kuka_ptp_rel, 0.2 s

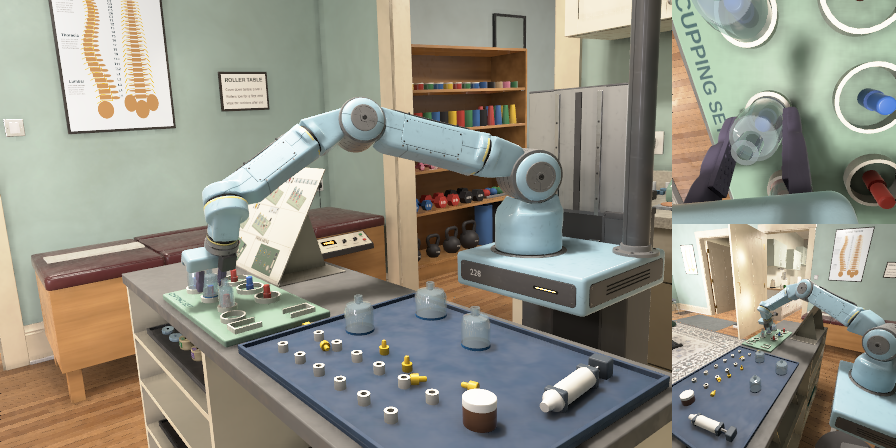R joints 28 66 20 58 -69 68 -102, 696 -311 53, 0 -42 -91, -100 0 0, 35. Torso joints 520. Base. Camera 1108 763 373, -55 -81 -18, -82 57 -6

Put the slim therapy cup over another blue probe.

PTP_REL {A1 -0.09, A2 0.47, A3 -0.12, A4 -0.13, A5 -0.03, A6 -0.37, A7 0.35}
GRIP(31.3)
